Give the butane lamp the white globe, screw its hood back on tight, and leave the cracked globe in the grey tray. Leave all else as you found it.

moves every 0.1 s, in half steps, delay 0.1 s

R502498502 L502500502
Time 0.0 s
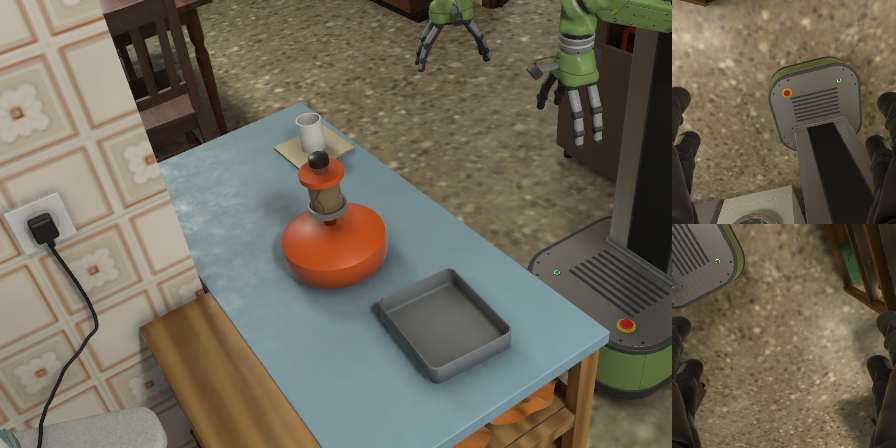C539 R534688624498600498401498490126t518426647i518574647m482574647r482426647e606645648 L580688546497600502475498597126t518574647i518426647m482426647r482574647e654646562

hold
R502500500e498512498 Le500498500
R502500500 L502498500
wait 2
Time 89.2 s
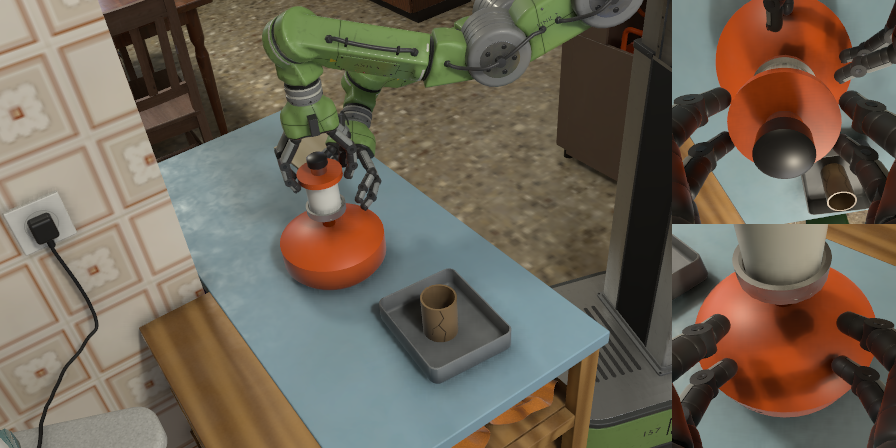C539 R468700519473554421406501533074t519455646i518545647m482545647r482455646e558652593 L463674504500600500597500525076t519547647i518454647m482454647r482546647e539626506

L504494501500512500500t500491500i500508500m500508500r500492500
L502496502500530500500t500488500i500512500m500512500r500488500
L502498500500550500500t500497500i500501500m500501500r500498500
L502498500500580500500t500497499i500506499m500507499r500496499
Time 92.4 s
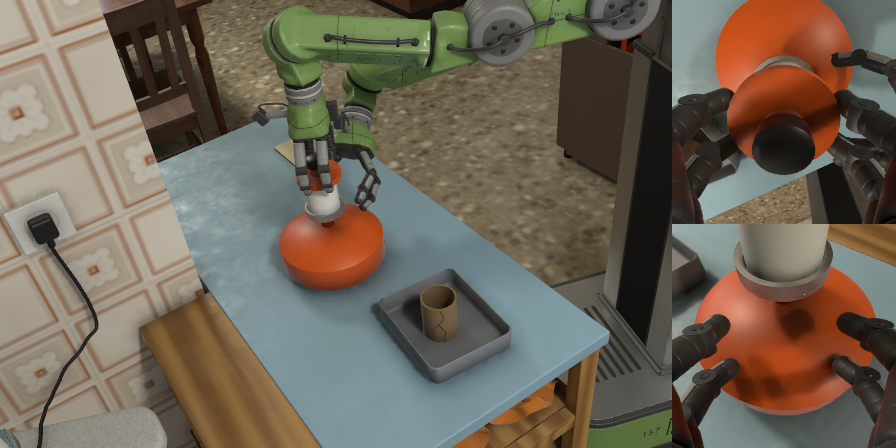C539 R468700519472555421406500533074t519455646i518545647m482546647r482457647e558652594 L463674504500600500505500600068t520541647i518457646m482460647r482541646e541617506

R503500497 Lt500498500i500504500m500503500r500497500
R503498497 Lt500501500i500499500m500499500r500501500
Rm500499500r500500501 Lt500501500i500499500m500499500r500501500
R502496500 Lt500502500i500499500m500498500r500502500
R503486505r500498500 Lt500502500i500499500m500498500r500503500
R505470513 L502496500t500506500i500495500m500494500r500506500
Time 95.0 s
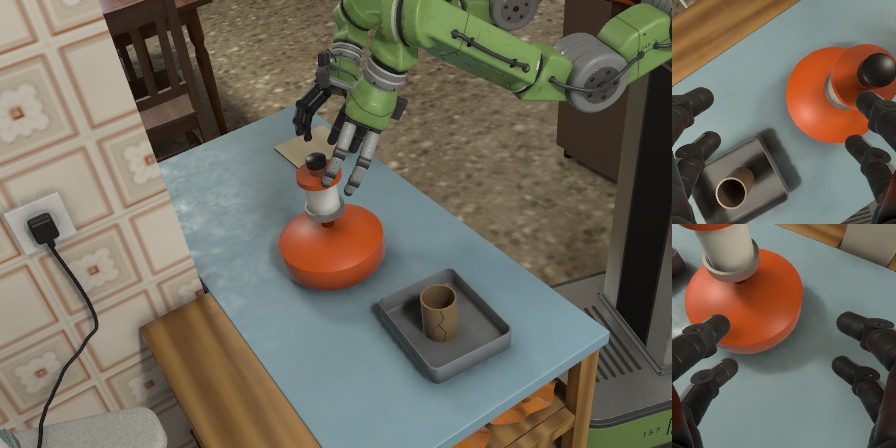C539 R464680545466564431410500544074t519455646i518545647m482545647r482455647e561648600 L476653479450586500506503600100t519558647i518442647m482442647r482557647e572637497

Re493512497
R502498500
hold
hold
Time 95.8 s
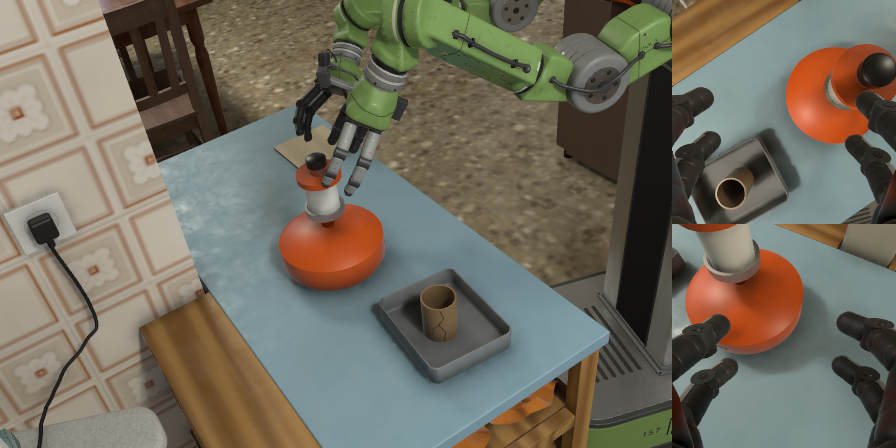C539 R464680544466564431410500544074t519455646i518545647m482545647r482455647e561649599 L476653479450586500506503600100t519558647i518442647m482442647r482557647e572637497

hold
hold
hold
hold
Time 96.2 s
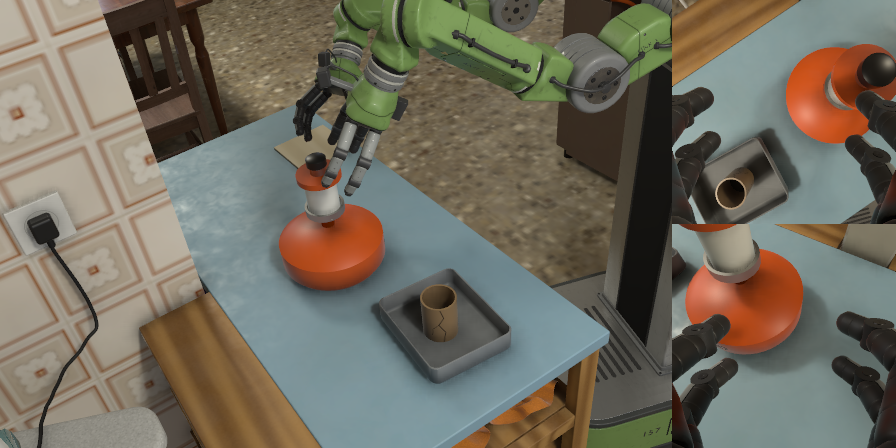C539 R464680544466564431410500544074t519455646i518545647m482545647r482455647e561649599 L476653479450586500506503600100t519558647i518442647m482442647r482557647e572637497

done
